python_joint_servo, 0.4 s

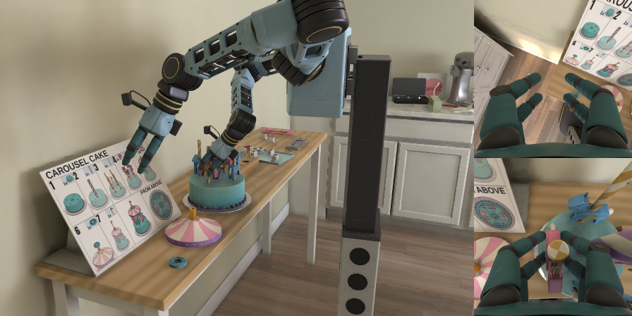R joints 77 18 -120 115 -150 85 31, 407 -53 1009, 59 -11 -80, -12 -99 4, 20, tips 19 -18 131, 19 18 131, -19 14 130, -19 -13 130. L joints 41 122 -56 133 -101 42 -45, 385 458 1194, 48 13 -87, 26 -97 1, 34, tips 19 25 131, 19 -25 131, -19 -25 131, -19 25 131. Torso joints 909. Base. Camera -85 1294 1483, 27 -92 -29, -96 -28 0
right.servo_j([1.342, 0.322, -2.098, 2.007, -2.626, 1.483, 0.541])
right.gripper.move(0.020)
right.move_thumb(0.019, -0.018, 0.131)
right.move_index(0.019, 0.018, 0.131)
right.move_middle(-0.019, 0.014, 0.130)
right.move_ring(-0.019, -0.013, 0.130)
left.servo_j([0.711, 2.134, -0.982, 2.326, -1.766, 0.739, -0.787])
left.gripper.move(0.034)
left.move_thumb(0.019, 0.025, 0.131)
left.move_index(0.019, -0.025, 0.131)
left.move_middle(-0.019, -0.025, 0.131)
left.move_ring(-0.019, 0.025, 0.131)
torso.move(0.909)
base.move(0.000, 0.000, 0.000)

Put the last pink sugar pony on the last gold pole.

right.servo_j([1.313, 0.309, -2.116, 1.969, -2.654, 1.461, 0.550])
right.move_thumb(0.019, -0.017, 0.131)
right.move_index(0.019, 0.017, 0.131)
right.move_middle(-0.019, 0.013, 0.130)
